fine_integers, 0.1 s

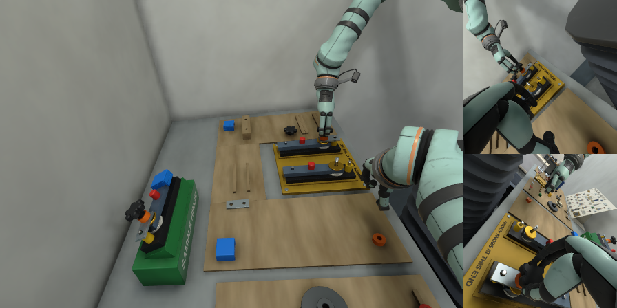R 307 -334 83, -1 0 -100, 35 94 -1, 32, tips 12 15 105, 20 59 105, 5 60 106. L 290 -55 98, -1 0 -100, 1 100 0, 30, tips 13 -10 91, 13 -69 91, 5 -36 62. Base. Camera 528 300 501, 8 -79 -60, -99 -2 -11
30713,-33399,8262,-5572,-30820,70,3248,1185,1467,10459,2032,5925,10543,538,6024,10569,29041,-5468,9812,-86,-31322,26,2977,1254,-1004,9112,1296,-6851,9121,523,-3632,6243,0,0,0

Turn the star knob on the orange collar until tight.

30639,-33439,8261,-8657,-30161,32,1783,1694,4040,9758,1900,4712,10234,469,4587,10065,29045,-5477,9808,-85,-31330,24,2997,1246,-986,9112,1291,-6865,9123,525,-3609,6178,-14,-7,-2
